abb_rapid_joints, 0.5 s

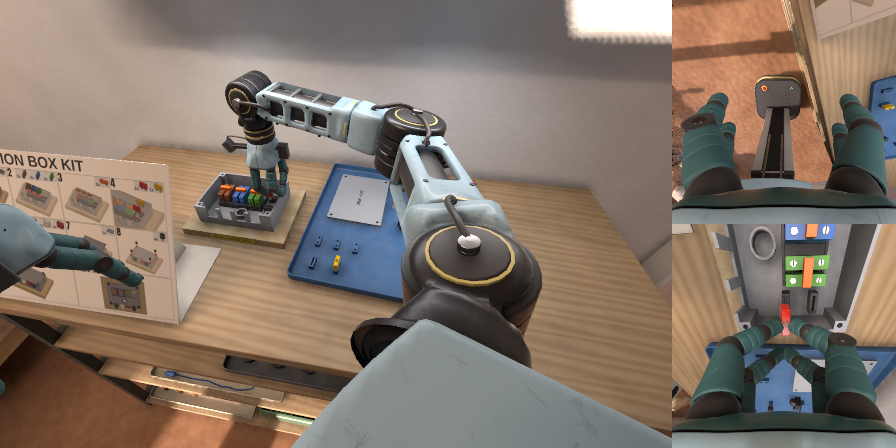R joints 78 66 -73 74 -97 97 -102, 502 -468 103, -6 -1 -100, 33 -94 -1, 2, tips 18 -7 129, 19 11 130, -19 4 130, -19 -5 130. L joints 115 6 -89 84 -66 96 -11, 408 -53 266, 0 0 -100, 0 -100 0, 112, tips 19 66 131, 19 -66 131, -19 -66 131, -19 66 131. Torso joints 691. Base. Head -59 45. Camera 96 -72 543, 36 -60 -71, -86 -51 0
T_ROB_R: MoveAbsJ [77.6,65.7,-73.1,74.1,-96.9,97.0,-102.0], vmax, fine, tool0;
T_ROB_R: g_MoveTo 1.8;
T_ROB_R: Set_thumb [18.3,-7.1,129.2];
T_ROB_R: Set_index [18.6,10.9,130.2];
T_ROB_R: Set_middle [-18.6,3.9,130.5];
T_ROB_R: Set_ring [-18.6,-5.1,130.1];
T_ROB_L: MoveAbsJ [114.6,6.5,-89.2,83.7,-66.1,96.0,-11.4], vmax, fine, tool0;
T_ROB_L: g_MoveTo 111.7;
T_ROB_L: Set_thumb [18.6,66.1,131.0];
T_ROB_L: Set_index [18.6,-66.1,131.1];
T_ROB_L: Set_middle [-18.6,-66.1,131.0];
T_ROB_L: Set_ring [-18.6,66.1,131.0];
Set_torso [690.9];
Set_base [0.0,0.0,0.0];
Set_head [-59.1,45.1];

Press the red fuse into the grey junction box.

T_ROB_R: MoveAbsJ [77.0,66.1,-73.7,76.4,-98.9,95.6,-100.5], vmax, fine, tool0;
T_ROB_R: g_MoveTo 0.0;
T_ROB_R: Set_thumb [18.3,20.9,111.2];
T_ROB_R: Set_index [18.6,-31.5,94.9];
T_ROB_R: Set_middle [-18.6,-37.4,91.3];
T_ROB_R: Set_ring [-18.6,34.4,93.4];
T_ROB_L: MoveAbsJ [114.6,6.5,-89.2,83.6,-66.1,96.0,-11.4], vmax, fine, tool0;
Set_base [0.0,0.1,0.0];
